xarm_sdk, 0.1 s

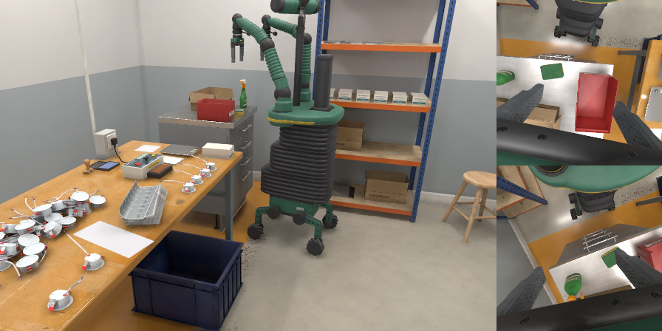R 341 -170 520, 0 0 -100, 0 100 0, 110. L 444 75 522, 0 0 -100, 0 100 0, 110. Base. Camera -787 2461 762, 40 -84 -35, -90 -43 1
right.set_servo_cartesian([341.4, -170.2, 520.5, 180.0, -0.1, -180.0])
right.set_gripper_position(850)
left.set_servo_cartesian([444.3, 74.8, 522.2, 180.0, 0.0, -180.0])
left.set_gripper_position(850)
base.move(0.0, 0.0, 0.0)

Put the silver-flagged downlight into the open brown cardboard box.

right.set_servo_cartesian([341.8, -170.0, 520.2, 180.0, -0.1, -180.0])
left.set_servo_cartesian([444.8, 75.0, 521.9, 180.0, 0.0, -180.0])
